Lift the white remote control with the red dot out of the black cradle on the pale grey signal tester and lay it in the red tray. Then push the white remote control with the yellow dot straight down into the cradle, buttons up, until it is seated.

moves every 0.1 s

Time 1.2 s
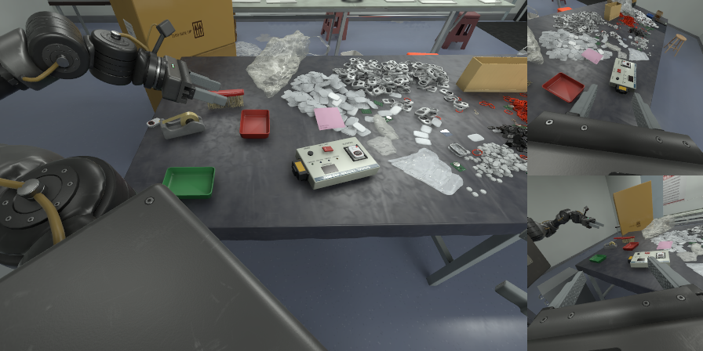C549 R588583285434507575575504566110e627605176 L475577381583549527533496406062e370555322

L550522506498501509500
L550522506498501509500
L550521505498500509500
L550521505498500510500
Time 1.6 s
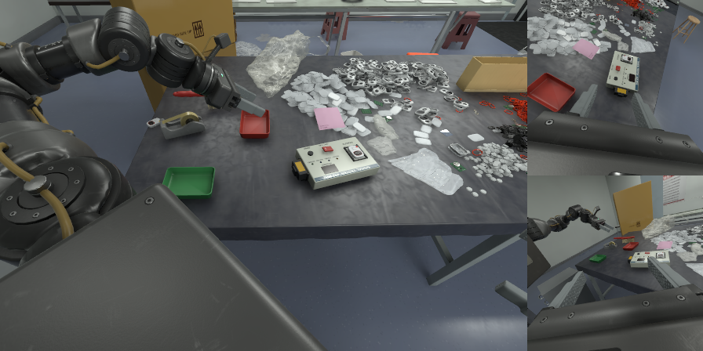C549 R588583285434507575575504566110e627605176 L499587383575562524532498405062e386551345

L550521506498501510500
L551521506498501509500
L550521506497501509500e559496538
L548521505498501509500e561494533
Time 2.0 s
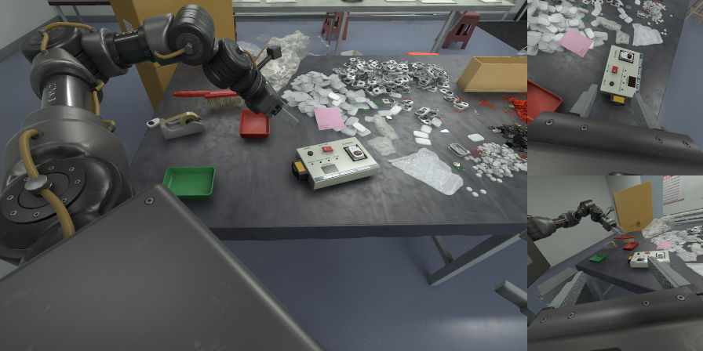C549 R588584285434507575575504566110e627605176 L520596386566572520530498405062e410550364

L548520505498501509500
L549522505498501509500
L549522506498500509500
L550523505498500509500
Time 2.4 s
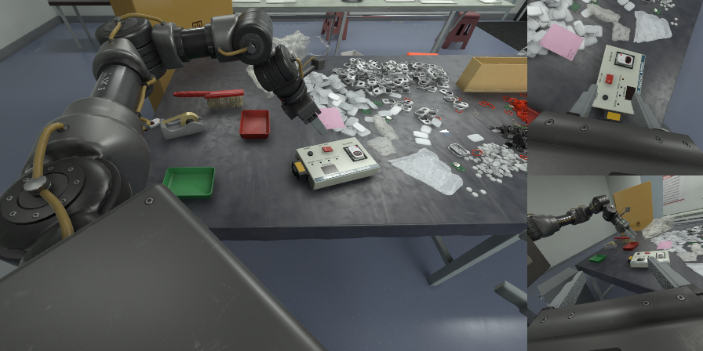C549 R588584285434507575575504566110e627605176 L540606388557581517529499404062e436550374

L549523505498501509500
L549523505498501508500
L548523506499500506500
L545523506500500505500
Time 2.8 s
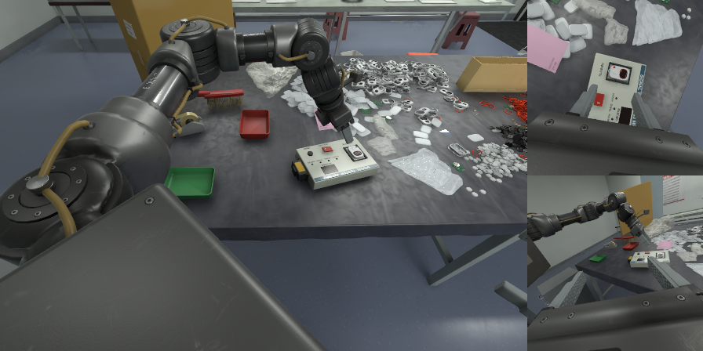C549 R588584285434507575575504566110e627605176 L561616390548587514528500404062e464551376

L542523505500500503500
L535521504500500502500
L525518503
L514511502
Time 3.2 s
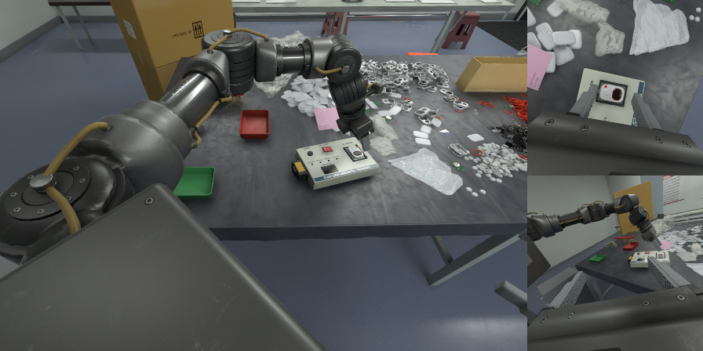C549 R587584285434507575575504566110e627605176 L574624392545588513528500404062e482554372

L504505502
hold
hold
L500501500
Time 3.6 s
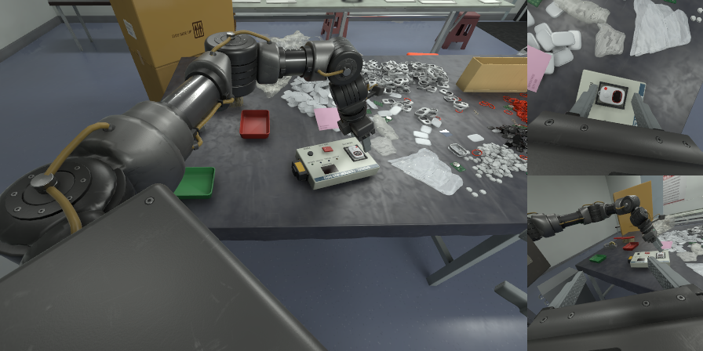C549 R588584285434507575575504566110e627605176 L575625392545588514528500404062e484555372

L500508500
L500515501
L500518501
L500517501499500500500
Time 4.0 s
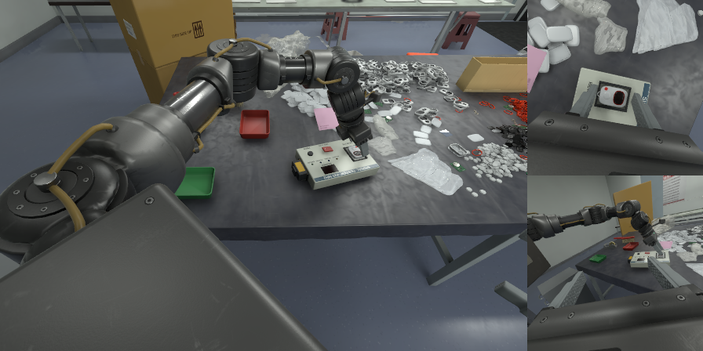C549 R588584285434507575575504566110e627605176 L575631392545588514528500404062e484558372

L500513500
L500509500
L500505500
L500503500
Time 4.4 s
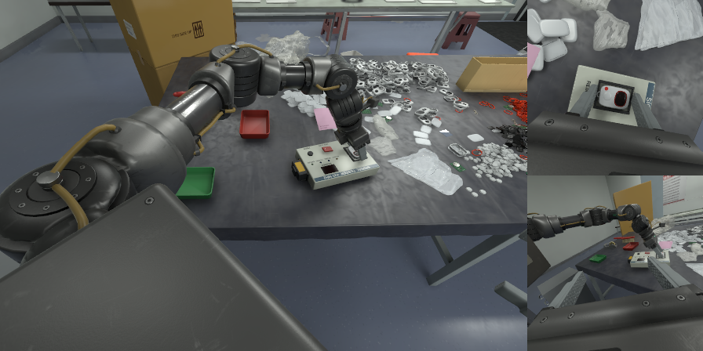C549 R588584285434507575575504566110e627605176 L575634392545588513528500404062e484561371

hold
hold
L500500500500500500486
hold
hold
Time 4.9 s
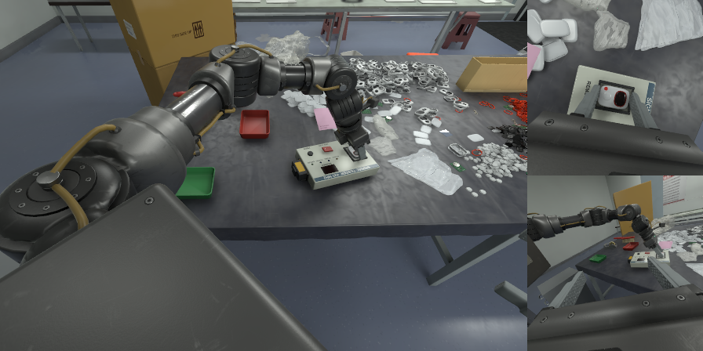C549 R588584285434507575575504566110e627605176 L575634392545588513528500404053e484561371

hold
L499495500
L497485501
L489477506e486483504
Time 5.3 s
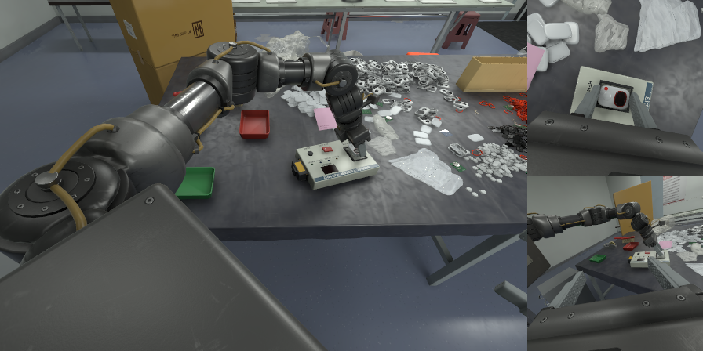C549 R588584285434507575575504566110e627605176 L574632392545588513528500404053e484559371

L474475513500498500500
L461479519500496500500
L453488523500494500500
L451495526500493500500
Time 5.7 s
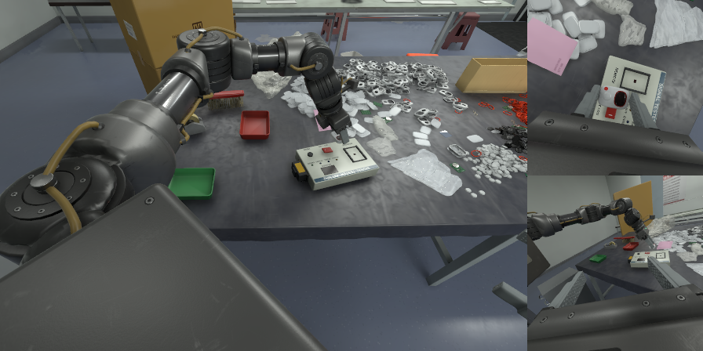C549 R588585285434507575575504566110e627605176 L560624400545588516533500406053e470555375

L449499527500492500500
L449500526500492500500
L449500525500492500500
L449500526500492500500
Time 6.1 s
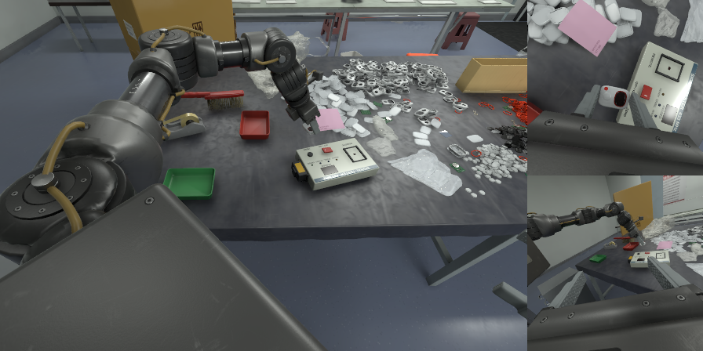C549 R588585285434507575575504566110e627605176 L536624412542588521545500411053e452555376

L450500526500491500500
L450500526500491500500
L449500526500492501500
L448501526500492501500
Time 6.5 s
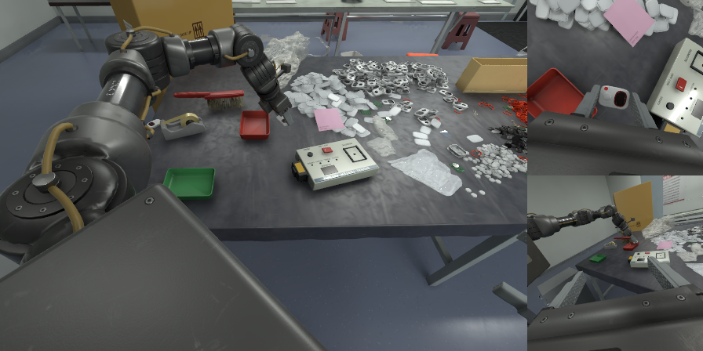C549 R588585285434507575575504566110e627605176 L515624423539588526556500417053e437555374

L449503525500492500500
L453509524500492500500
L457515522500494500500
L467518517
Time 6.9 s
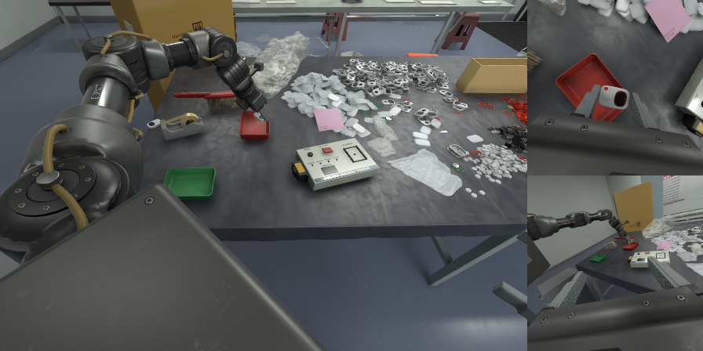C549 R588585285434507575575504566110e627605176 L496629433537588530564500423053e427556371

L477520512501498500500
L489515506
hold
L499501500
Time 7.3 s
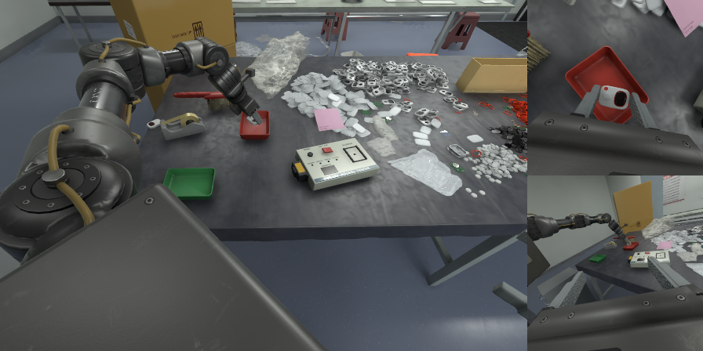C549 R588585285434507575575504566110e627605176 L492634435536588531564500424053e424559370

hold
hold
L501509501
L502518501
L502522501
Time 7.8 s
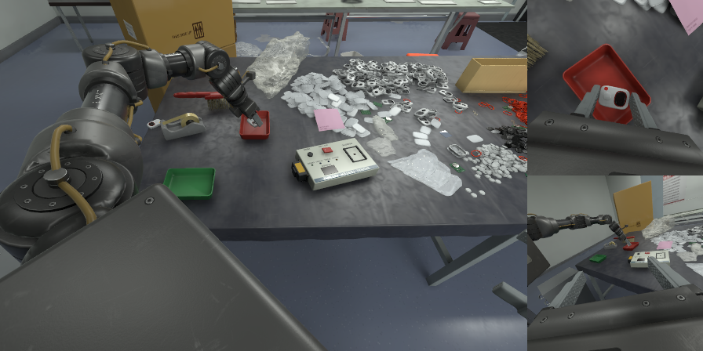C549 R588585285434507575575504566110e627605176 L492637435536588531564500423053e426560371

L502519501
L501514501
L500510500
L500506500e501500501
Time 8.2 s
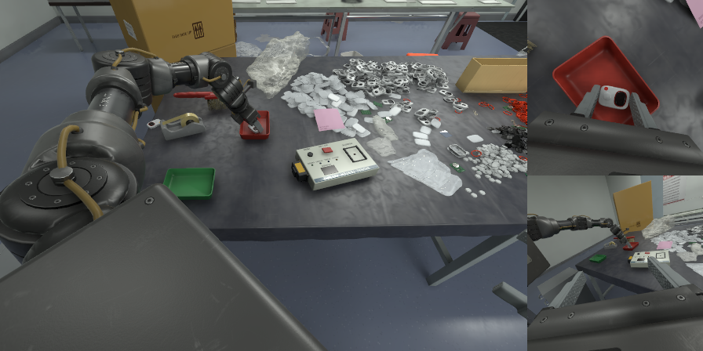C549 R588585285434507575575504566110e627605176 L492644436536588531564500423053e427563371

L500503500500500500510e502497502
L500500500499500500509e502497501
L500500500e501500500
hold
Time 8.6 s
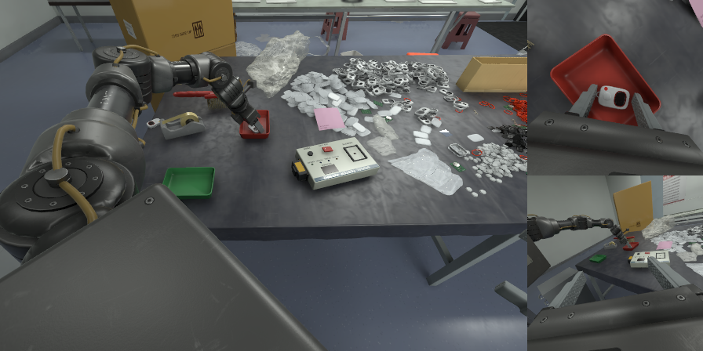C549 R588584285434507575575504566110e627605176 L492643436537588530564500423063e428562371

hold
hold
hold
L500489500
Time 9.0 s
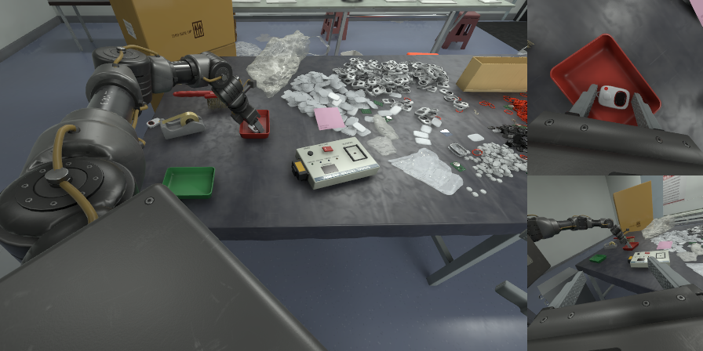C549 R588583285434507575575504566110e627605176 L492643436536588530564500423062e428562371

L498477500
L492465500500498500500
L485459501500495501500
L474459503500490501500
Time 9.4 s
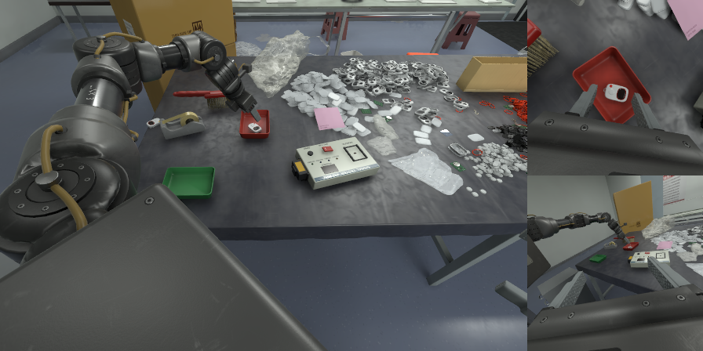C549 R588583285434507575575504566110e627605176 L488628436534588532568500427062e423556370

L466465504500485500506
L462476504499482500500
L462485505499481501500
L462493505499481501500
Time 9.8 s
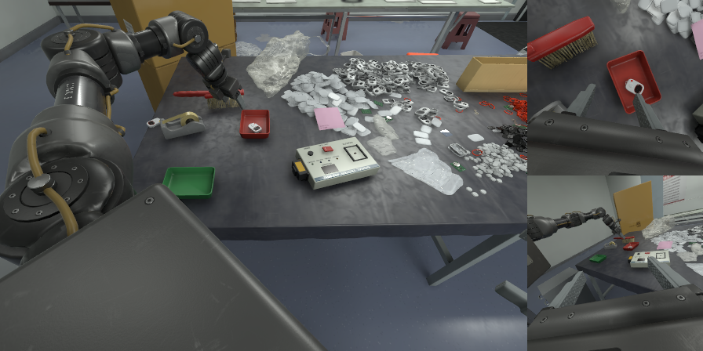C549 R588583285434507575575504566110e627605176 L472619438525589539585500447068e415552367

L463496504499481501500
L462499504499480500500
L462500504499480500500
L461501504499481501500
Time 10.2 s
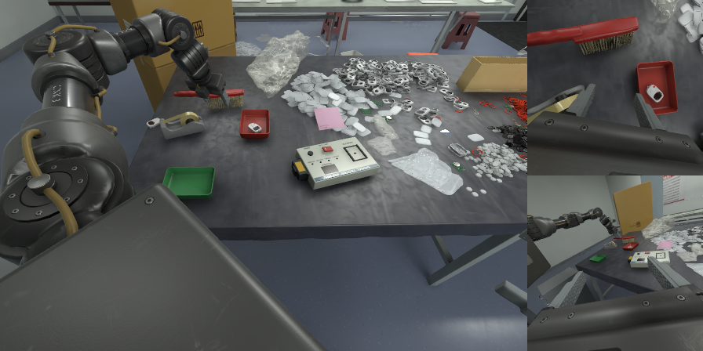C549 R588583285434507575575504566110e627605176 L457619440513589543596499472068e409552364

L461500504499481501500
L462499504500480500500
L462499504500480500500
L462500503499481501500
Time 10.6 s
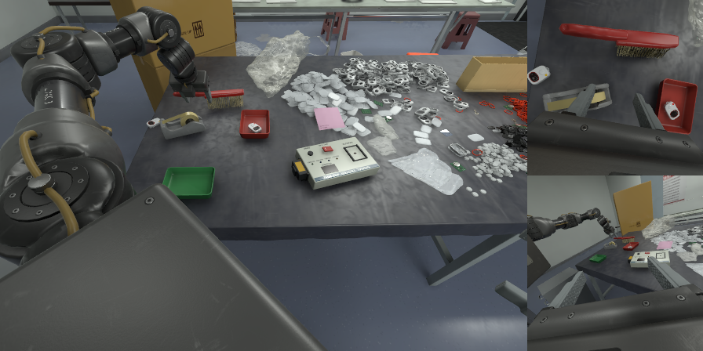C549 R588583285434507575575504566110e627605176 L440619441500590544600500500068e406552362

L461500503499481501500
L462500504499481500500
L462500503499480500500
L462500503499480500500
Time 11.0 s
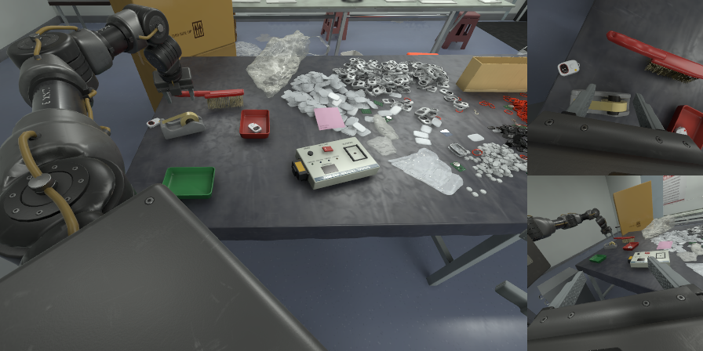C549 R588583285434507575575504566110e627605176 L425619442488590541596500528068e405552361

L462500503499481500500
L462501503500481500500
L463504503500481500500
Re500499500 L461510503499480500500e509499506
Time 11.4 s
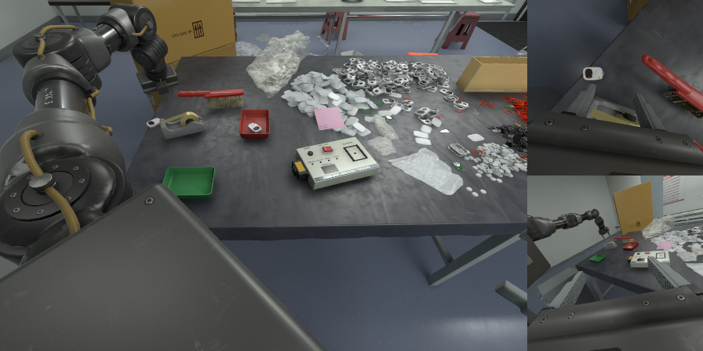C549 R588583285434507575575504566110e627605176 L409620444478591536585499553068e406552362

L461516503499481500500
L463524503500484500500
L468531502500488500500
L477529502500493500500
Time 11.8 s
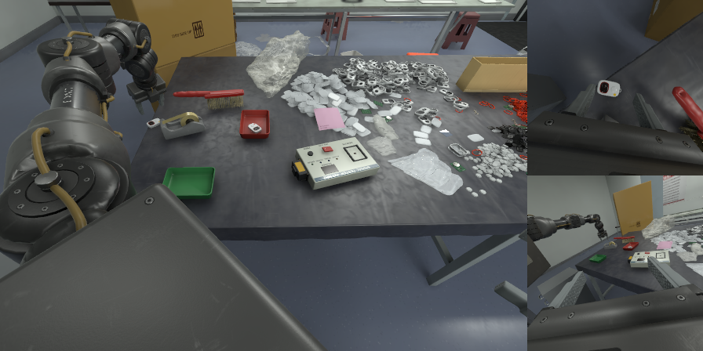C549 R588584285434507575575504566110e627605176 L394631445472591529571500570068e412555365

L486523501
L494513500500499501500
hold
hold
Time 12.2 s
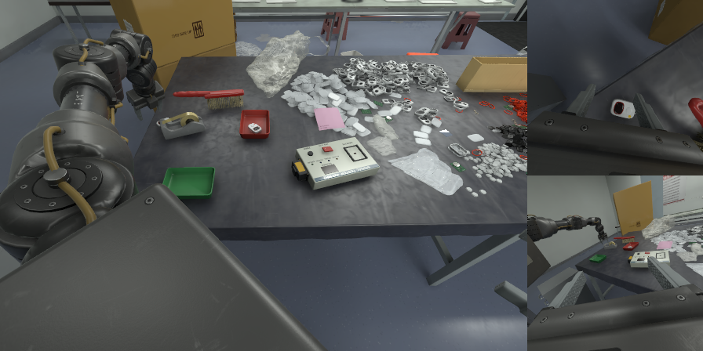C549 R588584285434507575575504566110e627605176 L392636445470591529570500571068e415558366

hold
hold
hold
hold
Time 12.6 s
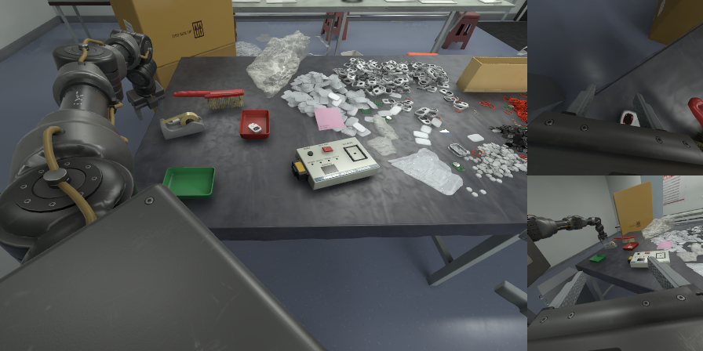C549 R588584285434507575575504566110e627605176 L392636445470591529570500571068e415558366

L509500501499502499496
L519502501497505497500
L529503502496508495500
L531503502495509495500
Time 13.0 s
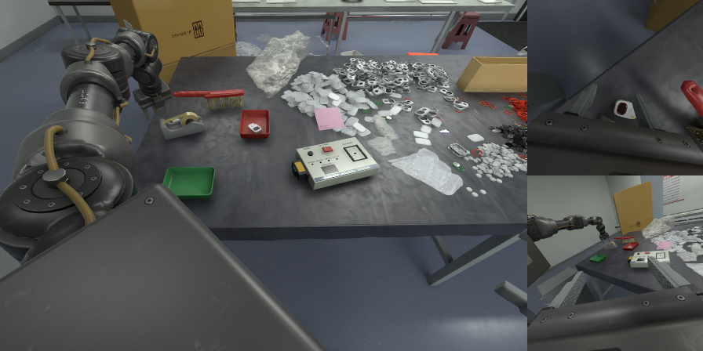C549 R588584285434507575575504566110e627605176 L400637446477594527576500565064e417558367

L528502502495508496500
L522502501496506497500
L513502500
L505501500
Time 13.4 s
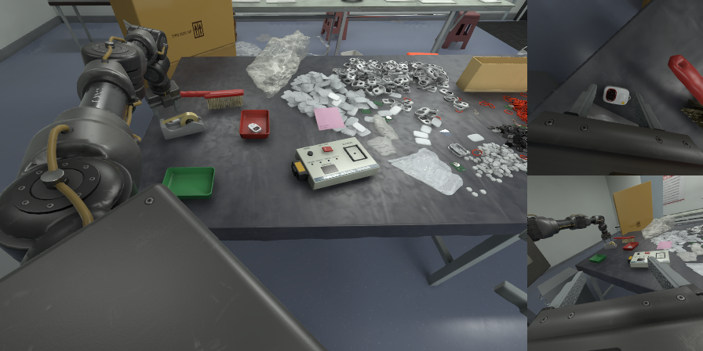C549 R588584285434507575575504566110e627605176 L408637446482595524580500560064e425559370

hold
hold
L502506500
L504512500
